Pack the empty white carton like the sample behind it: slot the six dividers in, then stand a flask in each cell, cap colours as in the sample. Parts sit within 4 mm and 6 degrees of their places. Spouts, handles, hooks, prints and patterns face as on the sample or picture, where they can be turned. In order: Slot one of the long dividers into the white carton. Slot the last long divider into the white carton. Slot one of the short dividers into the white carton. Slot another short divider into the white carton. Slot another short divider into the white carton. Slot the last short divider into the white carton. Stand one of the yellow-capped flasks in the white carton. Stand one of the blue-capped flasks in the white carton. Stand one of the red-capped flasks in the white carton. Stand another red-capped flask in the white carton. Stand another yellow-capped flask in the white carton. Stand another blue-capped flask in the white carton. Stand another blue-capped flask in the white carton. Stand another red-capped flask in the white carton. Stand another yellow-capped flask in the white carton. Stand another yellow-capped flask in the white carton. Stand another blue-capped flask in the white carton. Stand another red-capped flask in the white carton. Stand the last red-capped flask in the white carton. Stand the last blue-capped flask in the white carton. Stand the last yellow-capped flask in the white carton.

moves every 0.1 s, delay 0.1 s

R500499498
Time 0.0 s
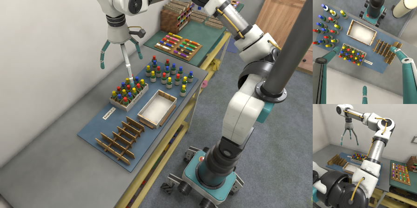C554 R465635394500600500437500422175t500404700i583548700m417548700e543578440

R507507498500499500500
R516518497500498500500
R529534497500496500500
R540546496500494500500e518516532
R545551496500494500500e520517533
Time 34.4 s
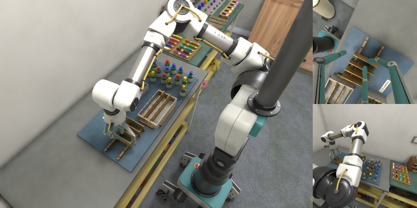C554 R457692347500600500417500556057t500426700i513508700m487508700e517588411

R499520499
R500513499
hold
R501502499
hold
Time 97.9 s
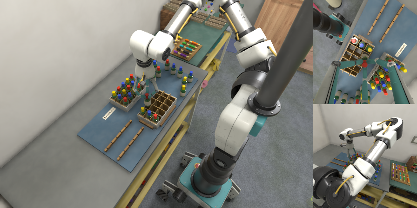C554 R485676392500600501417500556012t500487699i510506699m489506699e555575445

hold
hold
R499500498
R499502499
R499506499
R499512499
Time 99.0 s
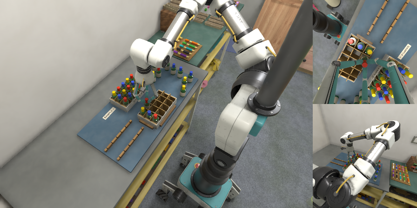C554 R485686392500600501417500556012t500487699i510506699m489506699e551579446

R501519499
R500510499
hold
hold
hold
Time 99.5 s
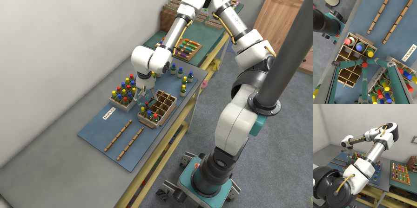C554 R485692392500600500417500556012t500487699i510506699m489506699e549582446

Rt500506498i492494496m509495496
Rt500502499i497498499m503498499
R500498499t500499500i501500500m499500500
R500497499t500499500i501501500m499501500
R500491499t500499500i502501500m498501500
R503484500t500498500i502501500m498501500
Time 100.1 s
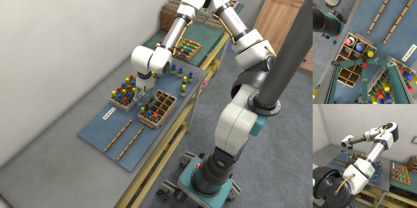C554 R485692392500600500417500556016t500485699i512507699m487507699e549582446

R514479506t500495500i505503500m496503500
R528478514t500495500i505503500m496503500
R543483524m496502500e548491522
R553489530
R559494534
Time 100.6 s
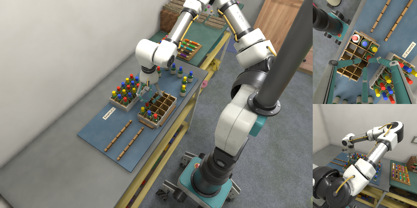C554 R491686395500600500417499556028t500480699i517510699m483510699e557579449

R558497533i501500500
R547499526
R532499517
R519499509
R513499506
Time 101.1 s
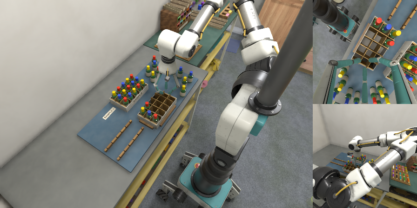C554 R511685407499600500417499556029t500479699i519510699m482510699e581580459

R511499505e514502503
R511499505e515501503
R510499505
R510499504
R511501499499498499500e510489495
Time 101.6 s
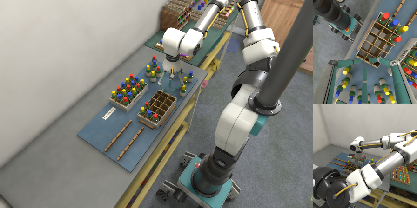C554 R515685410500600500417500556029t500479699i519510699m482510699e585581460

R512503493498496497500e500451468
R512502498499498498500e495413434
R514498508501501499500e492390399
R513495517502504501500e495402395
R510494517502504502500e498436422
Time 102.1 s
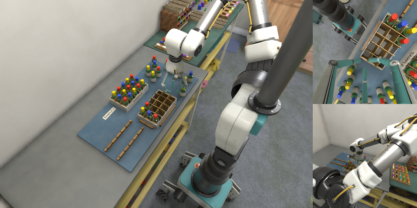C554 R520686410503600499415503553029t500479699i519510699m482510699e583553437

R505495512
hold
hold
hold
hold
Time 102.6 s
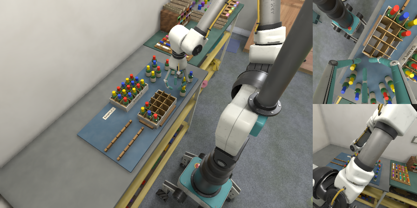C554 R522685414501600500417501556029t500479699i519510699m482510699e583545426

hold
R499499499
R498499500 B498501500
R496499502 B495501500
R494499504 B492501500
R491498506 B490500500
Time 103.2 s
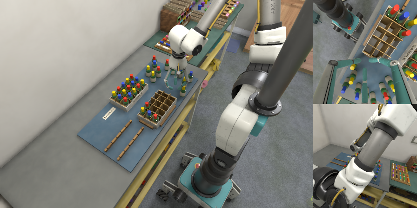C554 R522685414501600500417501556029t500479699i519510699m482510699e583545425

R488499508 B487500500
R486499510 B486500500
R485499510 B485500500
R484499511 B485500500
R484499511 B484500500
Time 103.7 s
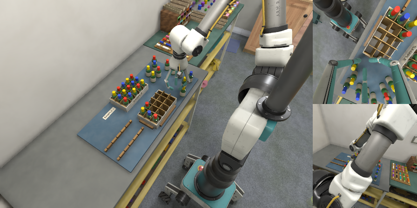C554 R523685413501600500417501556029t500479699i519510699m482510699e586547424

R486499510e493506506 B486500500
R487499509 B488500500
R489499508 B490500500
R491499507 B492500500
R494498504 B495500500
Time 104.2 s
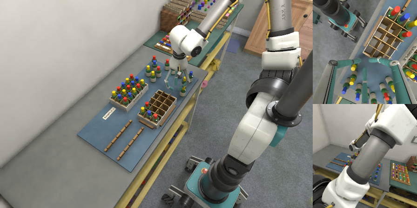C554 R523685413501600500417501556029t500479699i519510699m482510699e589549422

hold
hold
hold
hold
R513499506e518508516
